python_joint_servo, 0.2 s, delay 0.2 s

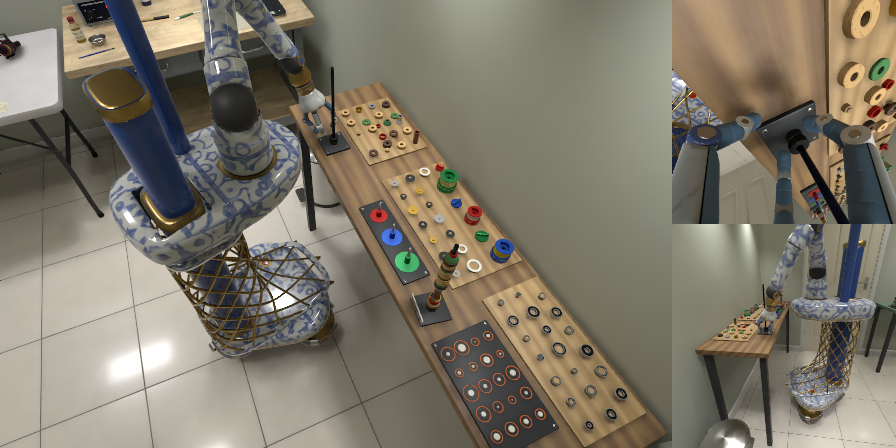R joints -66 53 -37 124 20 17 85, 405 108 821, 17 -36 -92, 39 -83 40, 51, tips 0 -38 148, 27 16 146, -27 16 146. Torso joints 587. Base. Camera -251 -774 1760, 37 46 -81, 77 -63 -1
arm.servo_j([-1.145, 0.923, -0.637, 2.166, 0.352, 0.291, 1.484])
arm.gripper.move(0.051)
arm.move_thumb(0.000, -0.038, 0.148)
arm.move_index(0.027, 0.016, 0.146)
arm.move_middle(-0.027, 0.016, 0.146)
torso.move(0.587)
base.move(0.000, 0.000, 0.000)

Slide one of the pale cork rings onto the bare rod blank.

arm.servo_j([-0.781, 0.842, -0.500, 1.928, 0.335, 0.453, 1.243])
arm.gripper.move(0.047)
arm.move_thumb(0.000, -0.032, 0.147)
arm.move_index(0.028, 0.016, 0.146)
